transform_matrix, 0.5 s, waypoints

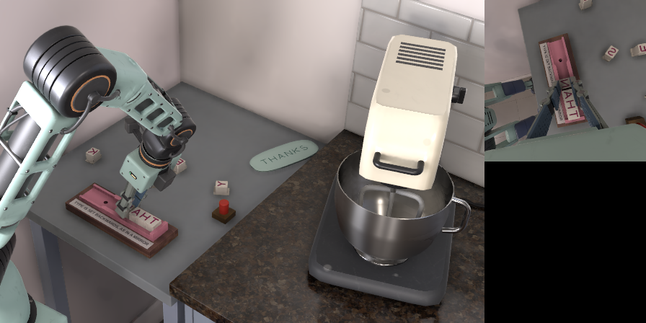R 410 -1 910, 6 43 -90, 99 -13 0, 25. Base. Camera -486 -730 1903, 70 37 -61, 49 -87 3
matrix: 0.115 0.992 0.060 0.410 0.894 -0.130 0.429 -0.001 0.433 0.004 -0.901 0.910; gripper: 0.025
base: 0.000 0.000 0.000

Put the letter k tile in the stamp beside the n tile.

matrix: 0.116 0.992 0.058 0.410 0.891 -0.129 0.436 -0.001 0.440 0.001 -0.898 0.911; gripper: 0.044
